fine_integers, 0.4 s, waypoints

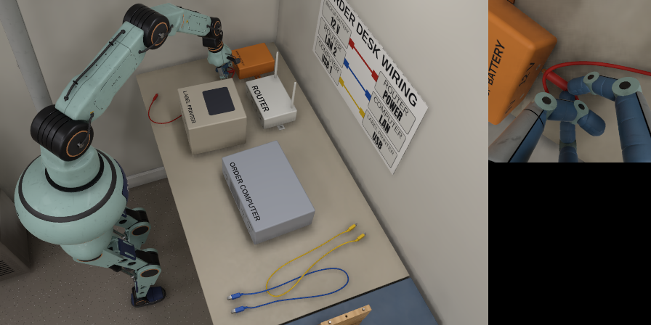R 566 383 25, 25 1 -97, -97 -6 -25, 14, tips 0 28 102, 8 1 135, -8 1 135. Base. Camera 186 -856 1308, 19 52 -83, 94 -34 1
56577,38314,2490,-21479,20220,-2610,1375,0,2791,10158,843,147,13458,-808,116,13466,0,0,0

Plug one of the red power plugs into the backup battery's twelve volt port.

57120,38356,2727,-21512,20255,-2496,0,0,2796,10151,-231,5,12837,301,-55,12789,2,0,0
